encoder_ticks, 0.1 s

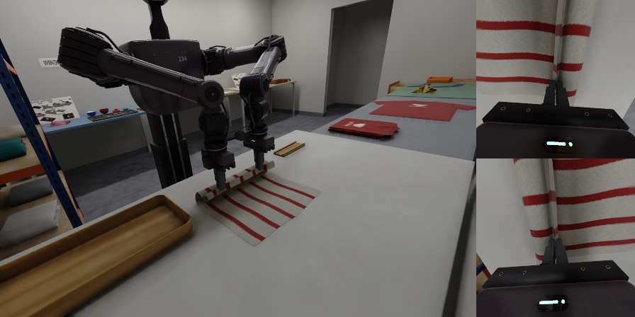R joints 98 22 -117 93 -66 6 71, 482 -88 919, 0 0 -100, 100 0 0, 3. L joints 96 23 -114 93 -68 5 70, 480 92 918, -1 0 -100, -100 0 1, 3. Torso joints 786. Base. Camera 987 -417 1273, -71 58 -40, 66 75 -8
3168,2293,714,3108,1301,2122,2854,3,3145,2313,746,3110,1276,2101,2840,3,786,0,0,2048

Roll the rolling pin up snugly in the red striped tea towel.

3149,2286,706,3080,1318,2113,2837,15,3127,2300,738,3076,1289,2099,2822,15,786,0,0,2048
